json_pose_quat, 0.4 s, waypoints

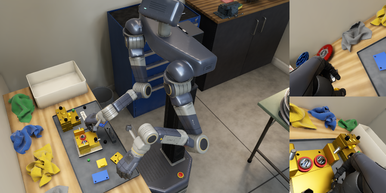R 452 -49 65, 5 -5 -100, 58 -81 7, 0, tips 14 36 124, 16 58 125, 7 45 63, -10 41 57, -22 42 51. L 424 354 196, 0 0 -100, -98 -17 0, 12, tips 15 -28 124, 15 -66 126, 6 -43 74, -10 -40 66, -22 -39 60. Base. Camera 638 915 1272, -34 -62 -71, -88 48 0
{"right": {"position": [0.452, -0.049, 0.065], "rotation": [0.032, 0.952, 0.305, 0.015], "gripper": 0.000, "thumb": [0.014, 0.036, 0.124], "index": [0.016, 0.058, 0.125], "middle": [0.007, 0.045, 0.063], "ring": [-0.010, 0.041, 0.057], "little": [-0.022, 0.042, 0.051]}, "left": {"position": [0.424, 0.354, 0.196], "rotation": [0.002, -0.766, 0.642, 0.001], "gripper": 0.012, "thumb": [0.015, -0.028, 0.124], "index": [0.015, -0.066, 0.126], "middle": [0.006, -0.043, 0.074], "ring": [-0.010, -0.040, 0.066], "little": [-0.022, -0.039, 0.060]}, "base": [0.000, 0.000, 0.000]}

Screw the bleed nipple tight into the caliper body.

{"right": {"position": [0.454, -0.048, 0.065], "rotation": [0.035, 0.997, 0.071, 0.003], "thumb": [0.021, 0.060, 0.114], "index": [0.020, 0.035, 0.114], "ring": [-0.010, 0.042, 0.056]}, "left": {"thumb": [0.015, -0.027, 0.124], "index": [0.015, -0.065, 0.126], "ring": [-0.010, -0.040, 0.067], "little": [-0.021, -0.040, 0.060]}, "base": [0.000, 0.000, 0.001]}
